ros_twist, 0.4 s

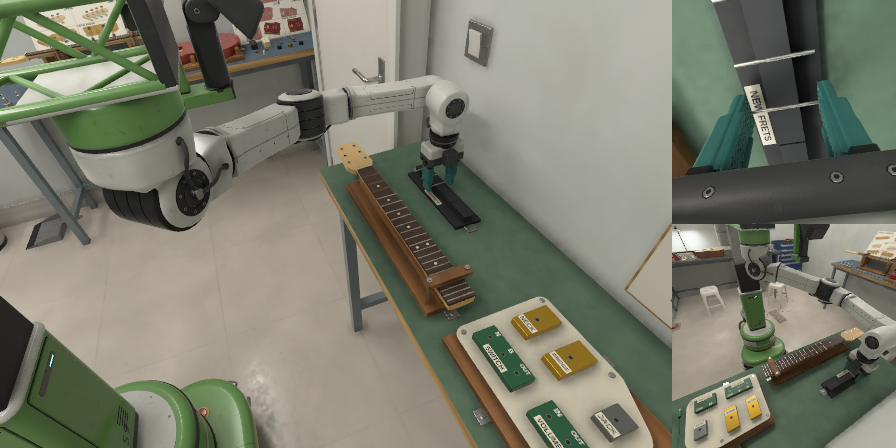R 915 218 36, 0 0 -100, 100 3 0, 55. Base. Camera 464 -490 662, 16 72 -68, 95 -30 -9

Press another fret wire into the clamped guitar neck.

twist: {linear: {x: -0.030, y: -0.004, z: 0.087}, angular: {x: 0.00, y: 0.00, z: 0.00}}
gripper: {position: 0.044}
cmd_vel: {linear: {x: 0.000, y: 0.000}, angular: {z: 0.000}}
